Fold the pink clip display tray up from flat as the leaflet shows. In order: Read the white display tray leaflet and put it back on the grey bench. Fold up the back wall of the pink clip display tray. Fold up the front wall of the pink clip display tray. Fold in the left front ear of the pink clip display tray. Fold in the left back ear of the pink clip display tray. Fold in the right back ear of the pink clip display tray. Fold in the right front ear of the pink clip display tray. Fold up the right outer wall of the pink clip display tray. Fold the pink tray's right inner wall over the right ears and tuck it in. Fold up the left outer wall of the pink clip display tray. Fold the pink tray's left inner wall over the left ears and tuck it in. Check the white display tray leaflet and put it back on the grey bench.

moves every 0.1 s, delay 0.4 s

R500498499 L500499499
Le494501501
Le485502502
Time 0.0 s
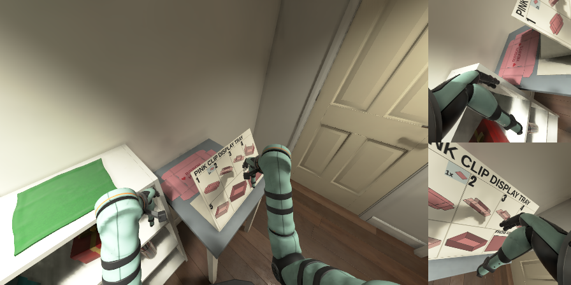C537 R536610345500600500483500599081t513490603i518589604m503589605e553619274 L451614312500600500517500401080t513510603i518411604m503410605e453624240 E491535

Le482501503
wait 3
B500497502
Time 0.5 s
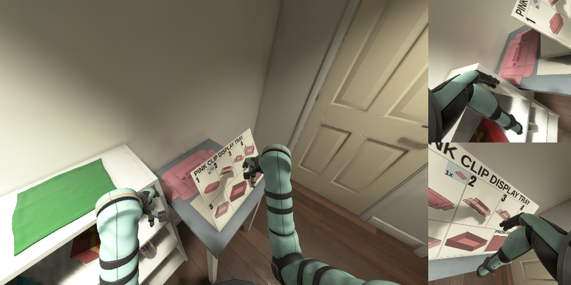C537 R536609345500600500483500599081t513490603i518589604m503589605e553619275 L451614311500600500517500401080t513510603i518411604m503410605e448624240 E491535

R500499499 B500488508
B500474517
B499461526
B499451532
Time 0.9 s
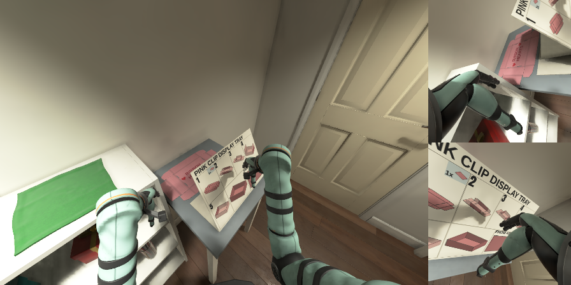C537 R536609345500600500483500599081t513490603i518589604m503589605e553619275 L451614312500600500517500401080t513510603i518411604m503410605e448624240 E491535

B500444536
B501442538
B501444537
B500451533
